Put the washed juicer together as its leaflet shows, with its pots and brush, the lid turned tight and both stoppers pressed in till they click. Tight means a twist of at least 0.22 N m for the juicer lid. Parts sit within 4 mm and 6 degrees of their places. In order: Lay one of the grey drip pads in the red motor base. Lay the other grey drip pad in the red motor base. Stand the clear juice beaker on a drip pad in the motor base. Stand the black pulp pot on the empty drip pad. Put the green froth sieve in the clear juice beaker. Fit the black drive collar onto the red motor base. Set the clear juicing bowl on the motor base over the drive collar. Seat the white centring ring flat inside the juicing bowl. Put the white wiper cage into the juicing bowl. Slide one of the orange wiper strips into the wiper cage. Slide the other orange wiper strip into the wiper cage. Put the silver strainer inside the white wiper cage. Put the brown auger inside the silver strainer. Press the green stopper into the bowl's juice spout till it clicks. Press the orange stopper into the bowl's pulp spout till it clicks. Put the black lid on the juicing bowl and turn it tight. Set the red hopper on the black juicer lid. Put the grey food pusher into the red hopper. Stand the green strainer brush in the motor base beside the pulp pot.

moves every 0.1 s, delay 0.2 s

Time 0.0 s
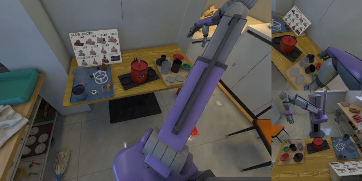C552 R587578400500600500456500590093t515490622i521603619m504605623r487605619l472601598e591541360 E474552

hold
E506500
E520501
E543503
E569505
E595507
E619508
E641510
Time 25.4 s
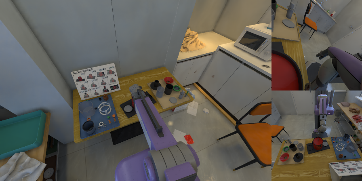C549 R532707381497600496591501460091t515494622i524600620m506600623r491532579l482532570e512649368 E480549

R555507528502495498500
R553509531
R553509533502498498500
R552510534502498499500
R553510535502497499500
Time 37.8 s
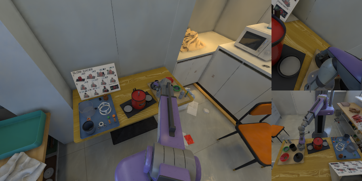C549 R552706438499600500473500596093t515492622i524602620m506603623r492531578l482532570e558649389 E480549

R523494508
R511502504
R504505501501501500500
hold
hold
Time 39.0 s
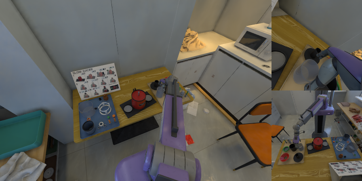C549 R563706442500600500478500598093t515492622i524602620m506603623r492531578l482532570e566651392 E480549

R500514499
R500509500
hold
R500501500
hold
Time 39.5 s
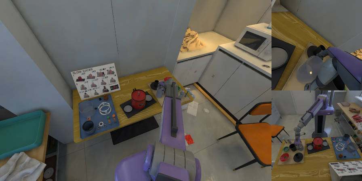C549 R563713442500600500478500598093t515492622i524602620m506603623r492531578l482532570e566656392 E480549

hold
Rt500504500i500497501m500497500
Rt500505500i500496501m500496500
Rt500505500i500496501m500496500
Rt500505500i500497501m500496500
Rt500505500i500499500m500496500
Rt499505500m500496500
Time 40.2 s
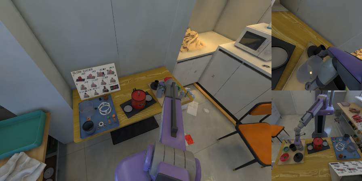C549 R563713442500600500478500598086t516497622i524598621m506599623r492531578l482532570e566656392 E480549

Rt499505500i500501500m500496500
Rt500504500m500495500
Rt500499500m500495500
Rm500495500
Rt500506500i500497501m500498500
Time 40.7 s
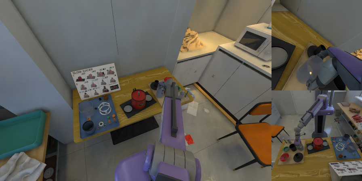C549 R563713442500600500478500598078t515502622i524598621m506593623r492531578l482532570e566656392 E480549

Rt501519500i499491502m500492500r500499496l500500498
Rt501531497i499486502m500486498l501499496
Rt501531496i499486502m500483498r500499496
Rt502532496i499486502m500482498r500499496l502500496
R500499499500499500500r500499496l502500496
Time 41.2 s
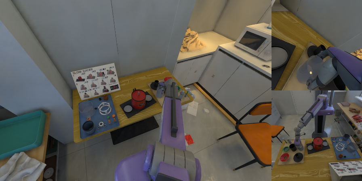C549 R563713442500600500478500598074t515504622i524594622m506591623r492530575l483531567e566656392 E480549

Rr500499496l501500496
Rt501532495r500499496l500499496
Rr500499496l500499496
R500497499r500499496l500500497
R498484498500499500500r500499496
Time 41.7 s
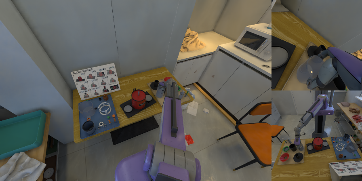C549 R563713441500600500478500597073t515504622i524594622m506590623r492529569l483530560e566656392 E480549

R494468496500498500500
R483456491500493500500r500500497l500501499
R473453485500489500500
R467452482500486500500
R465453480500485500500r500501498
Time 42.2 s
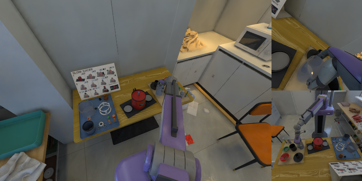C549 R557699438500600500470500595073t515504622i524594622m506590623r492528565l483531557e562644389 E480549

R464454480500485500500
R464454480500484501500
R464455480499484501500
R463456480499484501500
R462459478499483500500
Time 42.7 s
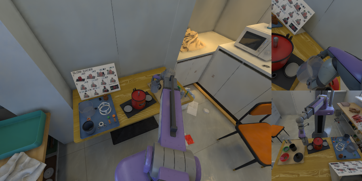C549 R544677427501600500447500585073t515504622i524594622m506590623r492529564l483531557e557625380 E480549

R459462477500482501500
R456465476500481501500
R454469475499480501500
R452475474499479501500
R450482473499479501500
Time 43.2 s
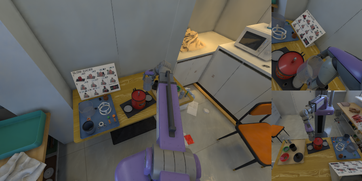C549 R524659416501600500425500566073t515504622i524594622m506590623r492529564l483531557e545611375 E480549

R448489472499478501500
R448496471499477501500
R450503472500478501500
R453509474500480501500
R460518478499483501500
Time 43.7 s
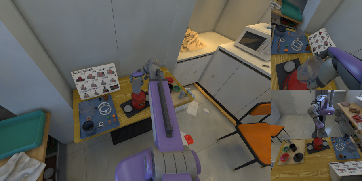C549 R500655402501600500406501535073t515504622i524594622m506590623r492529564l483531557e528607371 E480549

R468525482499486501500
R479532488499490501500
R487533493500494501500
R494533497500497500500
R497532498
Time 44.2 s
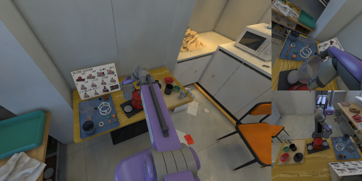C549 R486667395500600500401500514073t515504622i524594622m506590623r492529564l483531557e518617370 E480549

R500531499
R501531499
R501530499
R501531500
R501531500
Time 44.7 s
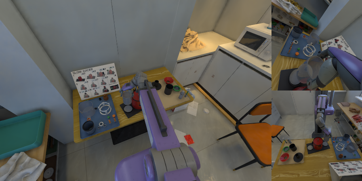C549 R485683395500600500401500513073t515504622i524594622m506590623r492529564l483531557e517630370 E480549

R501531500
R501530499
R501530499t500532495i499488502r500500498
R501527500
R500522500
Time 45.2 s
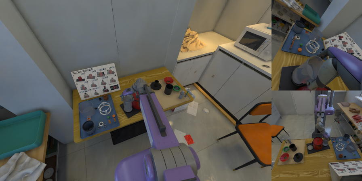C549 R485699395500600500401500513073t515504622i524595622m506590623r492529564l483531557e517643371 E480549

R500514500
R501509499
R501503499
hold
hold
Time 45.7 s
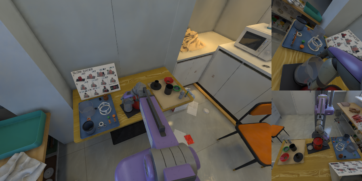C549 R485706395500600500401500513073t514504622i524594622m506590623r492529564l483532556e517649371 E480549

hold
Rt503532495
hold
hold
R501502499
R500505498
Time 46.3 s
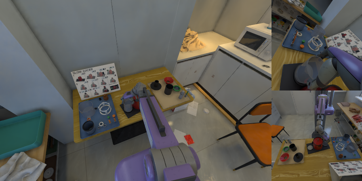C549 R485706395501600500401501513073t515504622i524594622m506590623r492529564l483532556e517649371 E480549

R500508498
R500508499
hold
hold
hold
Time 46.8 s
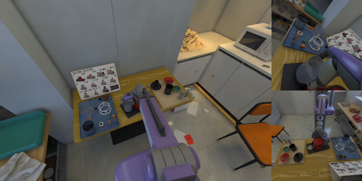C549 R485709394501600500401501513073t515504622i524594622m506590623r492529564l483532556e517651371 E480549

R501500499t501517499i500494501m500491500r500500499
Rt499500500i500501500m500499500r500500501
Rt500499500m500501500r499500500
Rr500500499
Rt501500500i500501500m500501500r500500499
Rm500502500r500500501
Rt500496500i500504499m500505500l500500501
Rt500491500i500508498m500508500r500500503l500499505
Rt500493500m500507500r499501509l500500509
Ri500503499l500500506
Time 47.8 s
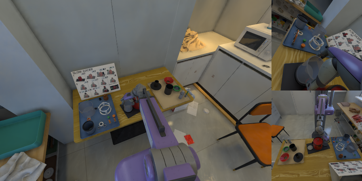C549 R485709394501600500401501513086t515497622i524600620m506597623r492529566l483531558e517652371 E480549

Ri500499501r499501506l500501508
Rt500501500i500497501r500502504l500501506
Rr500501503l500501505
Ri500498501r500501502
Rl500501502
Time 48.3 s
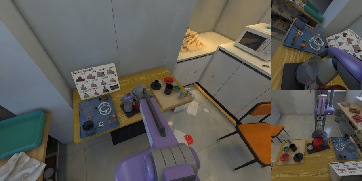C549 R485709394501600500401501513092t515494622i524601620m506601623r492531578l482532569e517652371 E480549

R501497500t500498500i500501500m500502500
R500484500
R501469500m500502500
R505455502500501500500
R512450505500504500500
R527458513500509500500
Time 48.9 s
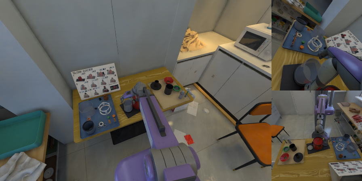C549 R485700394501600500401501514093t515492622i524602620m506603623r492531578l482532570e517643370 E480549

R542471521500514500500
R553483527500517500500
R556488529500518500500
R556490528500518500500
R555492528500518500500
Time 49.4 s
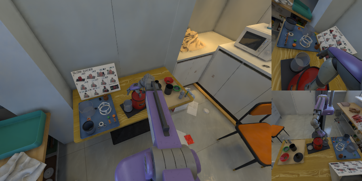C549 R504686404500600500406500535093t515492622i524602620m506603623r492531578l482532570e532632373 E480549

R556493529500518500500
R557495529500519499500
R557498529501519499500
R557501528501519499500
R556504529501518499500
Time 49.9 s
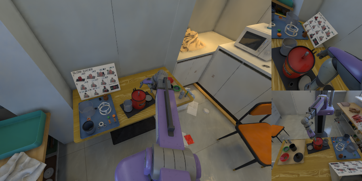C549 R531683418500600499421500561093t515492622i524602620m506603623r492531578l482532570e552630379 E480549

R557506529500518499500
R556508529501518499500
R556511528501519499500
R554513528501519499500
R554514528500518499500
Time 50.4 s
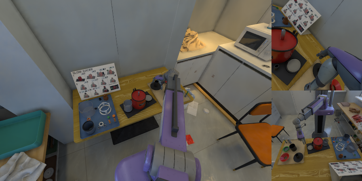C549 R553686434500600500443500582093t515492622i524602620m506603623r492531578l482532570e565633390 E480549

R554515528501518499500
R554516527501518499500
R551519525501517499500
R546522523501515499500
R529524515501510500500
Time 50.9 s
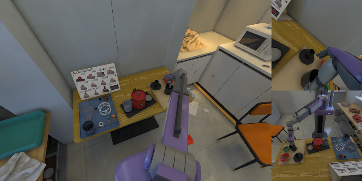C549 R579694447500600500469500595093t515492622i524602620m506603623r492531578l482532570e582640399 E480549

R513523507
R502517501
R500511499500500499500
R500505499
hold
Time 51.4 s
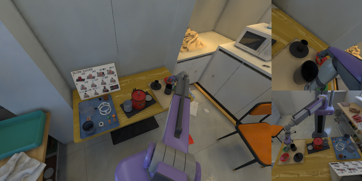C549 R587703451499600500478500597093t515492622i524602620m506603623r492531578l482532570e587648402 E480549

hold
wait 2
R500508499
R501517499
R501521499
R500518499
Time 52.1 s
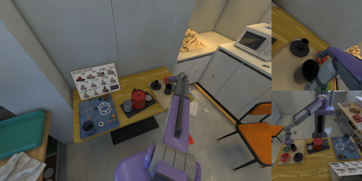C549 R587707451500600500477500597093t515492622i524602620m506603623r492531578l482532570e587651402 E480549

R500513499
R500509499
hold
hold
R499499500
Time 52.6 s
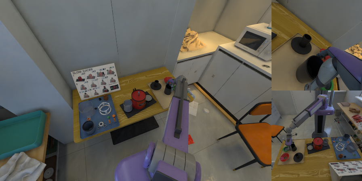C549 R587713451500600500477500597093t515492622i524602620m506603623r492531578l482532570e587657402 E480549

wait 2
Rt500503500i500497501m500497500
Rt500504500i500496502m500496500
Rt500504500i500496502m500496500
Rt500504500i500495501m500496500
Rt500504500i500495501m500496500
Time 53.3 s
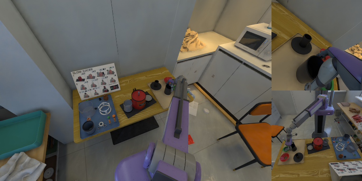C549 R587713451500600500477500597089t515495622i524598621m506600623r492531578l482532570e587657403 E480549

Rt500504500i500497501m500496500
Rt500504500i500498501m500496500
Rt500504500i500497501m500496500
Rt500499500i500502500m500496500
Rm500495500
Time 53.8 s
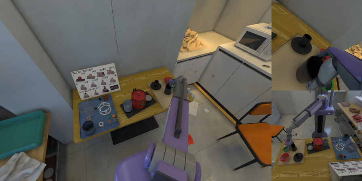C549 R587713451500600500478500597079t515500622i524595622m506594623r492531578l482532570e587657403 E480549

Rm500495500
Rm500495500
Rt500507501i499496501m500497500
Rt500520500i499491502m500492499r500499496l501499497
Rt501531498i499485502m500486498l501499496
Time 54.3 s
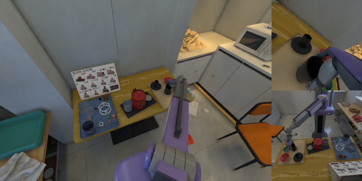C549 R587713451500600500477500597079t515499622i524596621m506589623r492531578l482532570e587657403 E480549

Rt501532497i499486502m500484498r500499496l502499496
Rt502533496i499485502m500482498r500499496l502500496
Rm500482497r500499496l501500496
Rm500483497r500499496l501499496
Ri499487501r500499496l500499496
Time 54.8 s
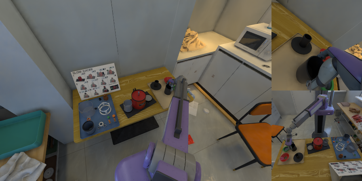C549 R587713451500600500478500597073t515501623i524591622m506588623r492530573l483531564e587657403 E480549

Ri499488501r500499496l501500496
R499498498r500499496
R491489495r500499496l500500498
R480479492500499500500
R466473487500497500500r500500496l500500499
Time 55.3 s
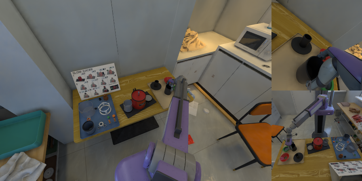C549 R586712451500600500478500597073t515501623i524591623m506587623r492528567l484531558e586656402 E480549

R458472483500496500500
R452474481500495500500
R450478480500495500500
R447484480500495500500
R447491479500495500500
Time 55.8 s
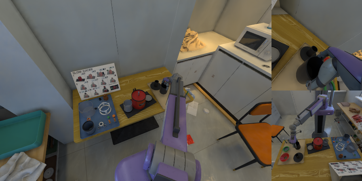C549 R566700443500600500471500596073t515501623i524591623m506587623r492528565l483531556e570645394 E480549

R447500479500495501500
R448508480500495501500
R451512481500496501500
R456513482499496501500
R467511486
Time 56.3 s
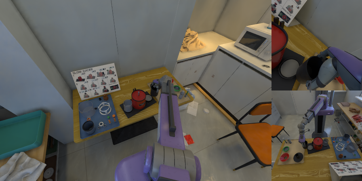C549 R541701434501600501464500593073t515501623i524591623m506587623r492528565l483531556e550645385 E480549

R479509491500498501500
R490507496
R496506498
hold
hold
